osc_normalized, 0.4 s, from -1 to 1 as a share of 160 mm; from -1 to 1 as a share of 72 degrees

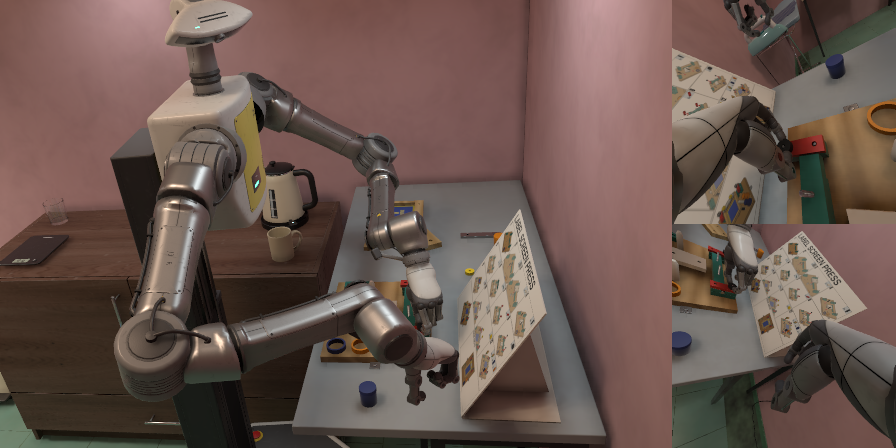R 465 -441 151, 0 0 -100, 74 67 0, 17, tips 16 27 122, 17 75 123, 7 47 80, -11 43 71. L 479 -128 58, 0 0 -100, -26 96 0, 7, tips 17 -35 122, 19 -69 123, 7 -47 75, -11 -43 67. Base. Camera 399 -1259 922, -7 89 -45, 99 3 -11

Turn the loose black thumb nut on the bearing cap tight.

[0.000, 0.000, 0.000, 0.000, 0.000, 0.000, 0.67, 0.000, 0.000, 0.000, 0.000, 0.000, 0.000, 0.000, 0.000, 0.000, 0.000, 0.000, 0.000, 0.004, -0.009, 0.004, 0.010, 0.002, -0.314, 1.00, 0.000, -0.004, -0.007, -0.002, 0.003, 0.007, 0.000, 0.000, -0.017, 0.000, -0.007, -0.017, 0.000, 0.000, 0.000]
